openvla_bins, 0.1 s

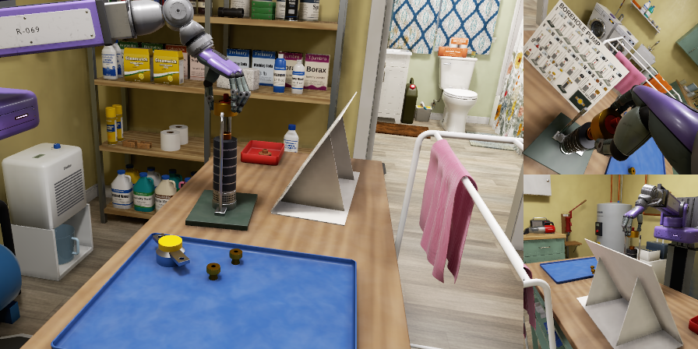R -83 -165 1100, -4 94 34, 99 8 -9, 49, tips 15 13 123, 21 77 123, 4 78 123, -12 69 120, -27 71 108. Base. Camera 503, 5 -94 -34

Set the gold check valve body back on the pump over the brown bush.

128 136 131 128 128 128 94 128 128 128 128 128 128 128 128 128 128 128 128 128 128 128 128 128 128
